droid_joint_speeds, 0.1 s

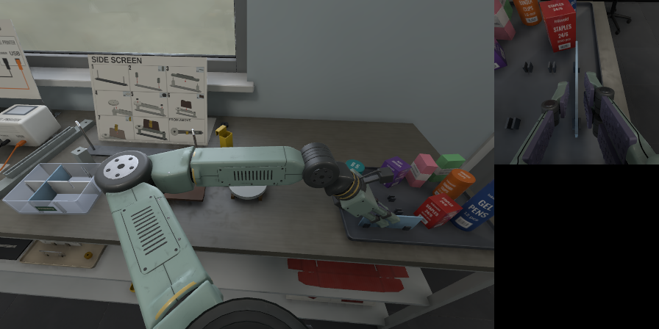R joints -43 90 87 134 83 40 6, 530 -331 61, -6 -78 -62, -100 7 0, 19. Torso joints 556. Base. Head 0 44. Camera 238 0 509, 72 0 -69, 0 -100 0

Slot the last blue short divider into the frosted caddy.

[0.00, -0.01, 0.01, 0.00, 0.00, -0.01, 0.02, 1.00, 0.000, 0.000, 0.000, 0.00, 0.00, 0.00]
